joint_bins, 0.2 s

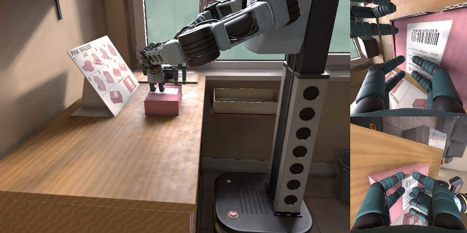R joints 77 58 -104 114 117 -36 -63, 389 -61 838, -4 74 -67, -4 66 75, 14, tips 19 -15 131, 19 15 131, -19 16 131, -19 -16 131. L joints 70 34 -91 91 102 -44 -46, 478 -20 826, 1 -67 -74, -1 74 -67, 13, tips 19 14 131, 19 -15 131, -19 -15 131, -19 13 130. Torso joints 653. Base. Camera 284 1083 1181, 10 -90 -41, -99 -10 -3

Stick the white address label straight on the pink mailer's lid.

130 128 125 127 131 129 126 33 128 128 128 128 128 128 128 128 128 128 128 128 128 128 128 128 128 128 128 58 128 128 128 128 128 128 128 128 128 128 129 129 128 128 128 128
